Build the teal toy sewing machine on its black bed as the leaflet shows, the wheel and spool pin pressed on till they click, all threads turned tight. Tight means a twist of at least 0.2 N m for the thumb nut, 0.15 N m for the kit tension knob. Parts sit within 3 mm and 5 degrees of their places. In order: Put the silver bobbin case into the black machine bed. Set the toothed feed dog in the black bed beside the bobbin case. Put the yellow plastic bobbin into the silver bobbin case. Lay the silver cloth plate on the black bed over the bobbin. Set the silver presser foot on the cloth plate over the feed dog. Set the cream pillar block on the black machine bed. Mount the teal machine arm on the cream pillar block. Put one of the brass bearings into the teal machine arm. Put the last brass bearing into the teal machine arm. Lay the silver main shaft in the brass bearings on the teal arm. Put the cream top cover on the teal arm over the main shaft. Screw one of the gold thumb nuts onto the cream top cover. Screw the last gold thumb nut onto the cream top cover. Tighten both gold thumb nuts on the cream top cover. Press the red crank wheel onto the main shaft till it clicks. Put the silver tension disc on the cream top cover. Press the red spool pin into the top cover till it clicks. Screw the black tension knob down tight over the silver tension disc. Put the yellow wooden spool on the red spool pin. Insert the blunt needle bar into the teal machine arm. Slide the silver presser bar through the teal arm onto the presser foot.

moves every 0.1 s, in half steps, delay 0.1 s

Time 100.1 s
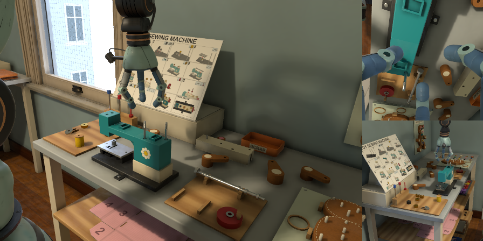C522 R473559439510599501584491554043t500472647i526515647m473516647e445447368

R446526592511542491500t500506500i490494500m510494500
R446532592514542491500t500505500i495497500m505497500
R445532590515542493500i496498500m505497500
R446532592516542494500t500506498i494497498m505497498
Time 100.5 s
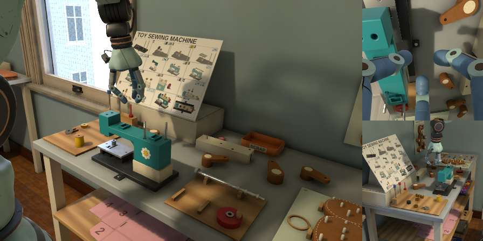C522 R463565456517599505595483528028t500479647i519511647m480511647e442454382

R448532591519540495500t500501500i499499500m502499500
R445534590520542496500t500499500
R447538589523542499500
R453556578527544501500
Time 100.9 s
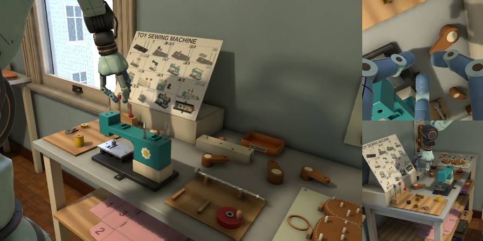C522 R451572475522597511597478495025t500479647i518510647m482510647e437463396

R463574565528544502500
R480588538523536502500
R492596515517526501500
R498584501511514501500
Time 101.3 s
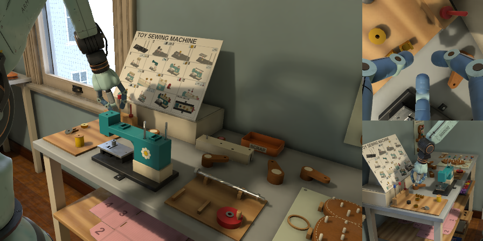C522 R446590485526595520592482466026t500479647i518510647m482510647e434474406

R502560499
R502530499
R502510499
hold
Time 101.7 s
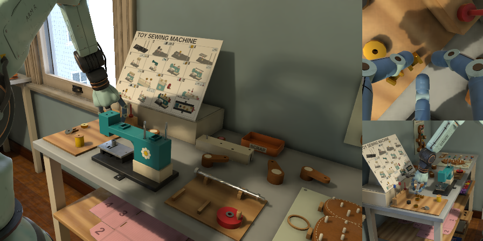C522 R446598485526594522592483464026t500479647i518510647m482510647e434478409

hold
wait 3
R501500502
hold
hold
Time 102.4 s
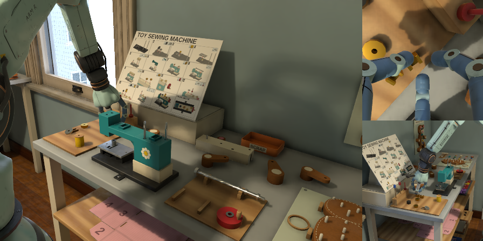C522 R446598485526594522592483464026t500479647i518510647m482510647e434478409

hold
R500516500
R500532500
R501534502
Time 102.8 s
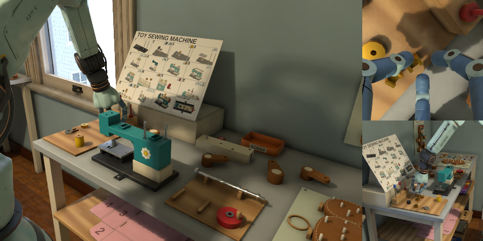C522 R446602485526594522592483464026t500479647i518510647m482510647e434481410

R501526502
R500514500
R499506498
hold
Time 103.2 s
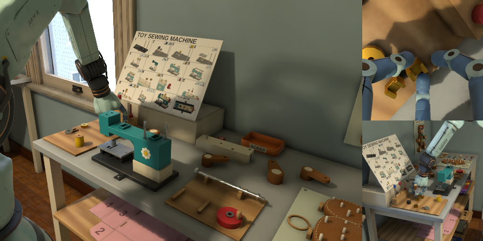C522 R446604485526594522592483464025t500480646i518510647m483511647e434482412

hold
R500502500t500504501i495497500m504497500
R500498500
Rt500504500i495497499m504497500
R500500500m502498499
R500502500t500505498i494497497m506496497
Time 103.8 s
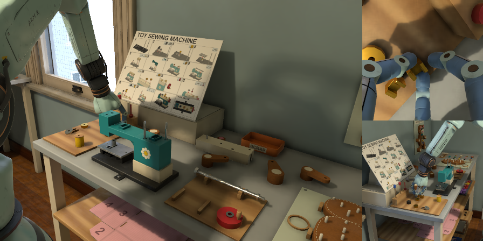C522 R446604485526594522592483464016t500484647i513507647m486508647e434482412

Rt500507497i492495496m508495496
hold
Rt500506497
R500492500t500504499i498499500m504496498
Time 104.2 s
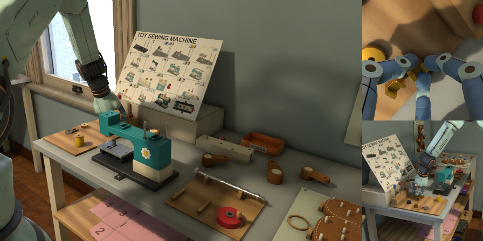C522 R446604485526594522592483464010t500486646i509505645m488508646e434482412

R500482500
R499476498m503495498
R500474500t500503498i499500499
R500482500
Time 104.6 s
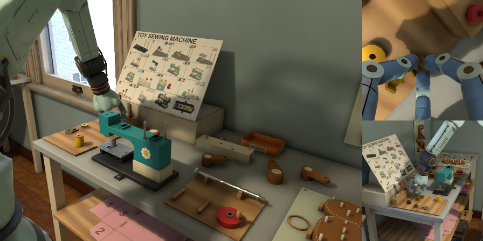C522 R446601485526594522592483464009t500486646i509505645m488507646e434480410

hold
Ri498499499m503498499
hold
R503498500
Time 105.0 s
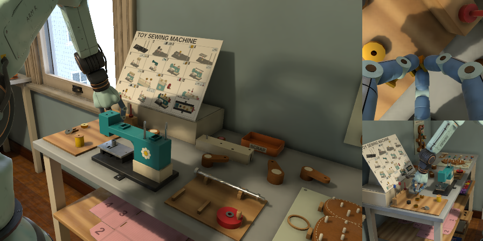C522 R446599485526594522592483464009t500487646i509505645m488506646e434479410

R514492501498500504500
R525490505497498505500
R525504505495498507500
R518518503
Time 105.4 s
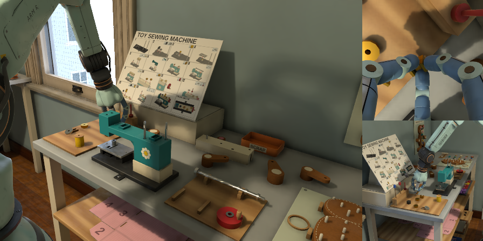C522 R450598486523595520592485465009t500487646i509505645m488506646e437480410

R508516501i498498498m503499498
hold
hold
hold
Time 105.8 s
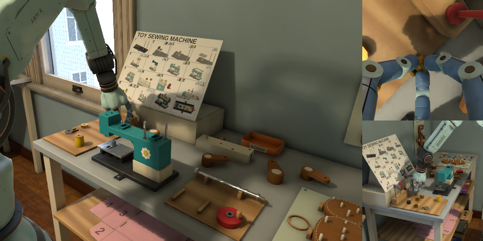C522 R451601486522596519593486465009t500487646i509505644m489507645e437481410

R501502502495500507500
R501504502489500512500
R504508502483500517500
R503510503481502521500
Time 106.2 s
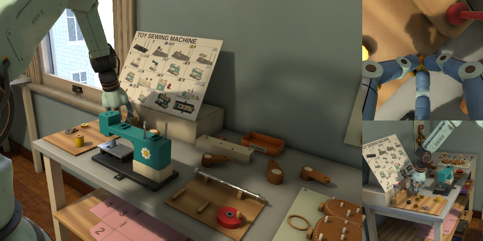C522 R451601486517598514593489465009t500487645i509505644m489507645e440484412

R501512504480502522500
R501510502480500522500
R501508502484500518500
R501506502489500512500
